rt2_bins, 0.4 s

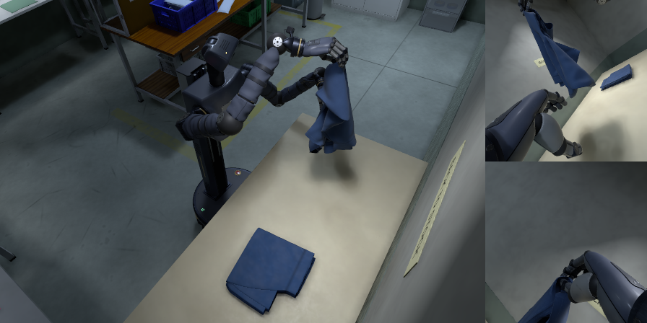R 574 82 1502, 64 31 -70, 63 31 71, 0, tips 17 47 121, 21 60 125, 3 60 125, -12 54 122, -27 57 109. L 451 321 1032, 42 -48 -77, -50 58 -64, 80, tips 15 0 124, 21 -94 125, 4 -94 125, -12 -95 121, -28 -96 106. Base. Camera 931 -851 2147, -43 47 -77, 79 61 -7

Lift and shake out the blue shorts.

0 128 128 128 128 128 128 255 128 128 128 128 128 128 128 128 128 128 128 128 128 128 128 128 128 128 128 128 128 42 128 128 128 128 128 128 128 128 128 128 128 128 128 128 128 128 128 128
